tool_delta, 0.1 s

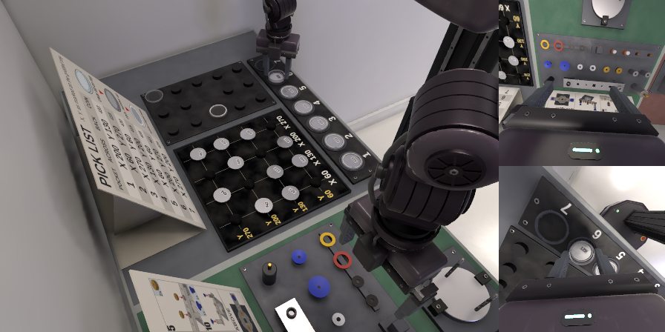R 65 707 902, 0 100 0, 96 0 -29, 50. L 161 506 211, 0 100 0, 47 0 -88, 110. Base. Camera 742, -2 79 62, 100 2 0

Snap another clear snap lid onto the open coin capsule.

R500499505500500500492 L500500500500500500500 B500500500
